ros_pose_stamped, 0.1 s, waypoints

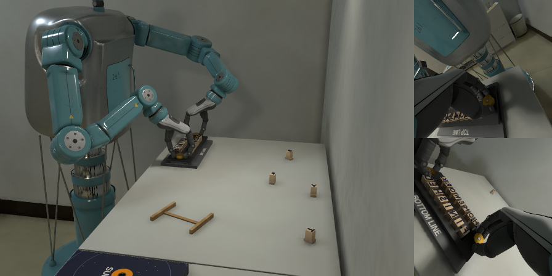R 385 -110 44, 3 1 -100, 96 27 3, 22, tips 15 27 125, 24 65 125, 7 63 125. L 385 112 44, -4 -1 -100, 90 43 -4, 23, tips 16 -26 125, 24 -64 126, 7 -64 126. Base. Camera 762 -1433 564, -20 93 -32, 98 21 0
right_pose: {position: {x: 0.3847, y: -0.1103, z: 0.0442}, orientation: {x: 0.603, y: 0.797, z: 0.012, w: 0.009}}
right_gripper: {position: 0.0225}
right_thumb: {thumb_x: 0.0148, thumb_y: 0.0269, thumb_z: 0.1246}
right_index: {index_x: 0.0238, index_y: 0.0654, index_z: 0.1249}
right_middle: {middle_x: 0.0067, middle_y: 0.0634, middle_z: 0.1254}
left_pose: {position: {x: 0.3850, y: 0.1124, z: 0.0444}, orientation: {x: -0.536, y: -0.844, z: 0.015, w: 0.011}}
left_gripper: {position: 0.0226}
left_thumb: {thumb_x: 0.0156, thumb_y: -0.0265, thumb_z: 0.1250}
left_index: {index_x: 0.0242, index_y: -0.0642, index_z: 0.1256}
left_middle: {middle_x: 0.0068, middle_y: -0.0640, middle_z: 0.1256}
base: {forward: 0.0000, left: 0.0000, turn_left: 0.000}

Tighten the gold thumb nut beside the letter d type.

right_pose: {position: {x: 0.3855, y: -0.1100, z: 0.0430}, orientation: {x: 0.607, y: 0.795, z: 0.012, w: 0.007}}
right_gripper: {position: 0.0214}
right_thumb: {thumb_x: 0.0153, thumb_y: 0.0293, thumb_z: 0.1240}
right_index: {index_x: 0.0238, index_y: 0.0624, index_z: 0.1249}
right_middle: {middle_x: 0.0067, middle_y: 0.0618, middle_z: 0.1250}
left_pose: {position: {x: 0.3850, y: 0.1127, z: 0.0411}, orientation: {x: -0.542, y: -0.840, z: 0.014, w: 0.012}}
left_gripper: {position: 0.0050}
left_thumb: {thumb_x: 0.0171, thumb_y: -0.0507, thumb_z: 0.1166}
left_index: {index_x: 0.0222, index_y: -0.0533, index_z: 0.1218}
left_middle: {middle_x: 0.0058, middle_y: -0.0553, middle_z: 0.1215}
base: {forward: 0.0001, left: 0.0002, turn_left: 0.000}
